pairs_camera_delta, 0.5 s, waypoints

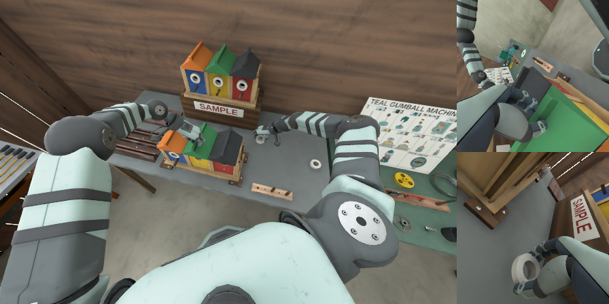R 185 -73 866, 9 45 89, -89 -37 28, 44, tips 10 13 106, 18 70 106, 2 70 107, -9 32 70. L -140 -42 654, 5 38 93, -97 -22 14, 13, tips 13 -28 104, 20 -53 105, 6 -54 104, -9 -34 55. Base. Camera 1518, 0 -53 -85

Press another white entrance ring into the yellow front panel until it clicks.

R: position x=+0 y=+94 z=-81 rotation rx=+11.9 ry=+9.6 rz=-14.6 grip=-15 thumb thumb_x=+2 thumb_y=+20 thumb_z=-3 index index_x=-1 index_y=-10 index_z=-1 middle middle_x=+1 middle_y=-10 middle_z=-1 ring ring_x=+0 ring_y=+0 ring_z=+0 | L: position x=-2 y=+11 z=+12 rotation rx=+0.0 ry=+0.0 rz=+0.0 grip=+3 thumb thumb_x=+0 thumb_y=+3 thumb_z=+0 index index_x=+0 index_y=+0 index_z=+1 middle middle_x=+0 middle_y=+1 middle_z=+1 ring ring_x=+0 ring_y=+0 ring_z=+1 | base forward=+0 left=+0 turn_left=+0.0
